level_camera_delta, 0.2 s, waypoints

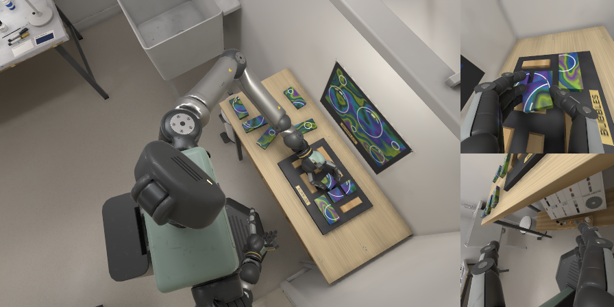R 24 1223 121, 23 53 82, 50 65 -57, 126, tips 0 -75 145, 23 74 147, 0 74 147, -23 74 147. L 297 1139 276, 62 50 -60, -78 31 -55, 38, tips 0 30 145, 23 -27 146, 0 -26 146, -23 -30 147. Base. Camera 1221, -8 94 33, 100 9 0

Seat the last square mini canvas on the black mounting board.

R500500500500500500500 L484508537500518500498t500498500i500500500m500501500r500505499 B500500500
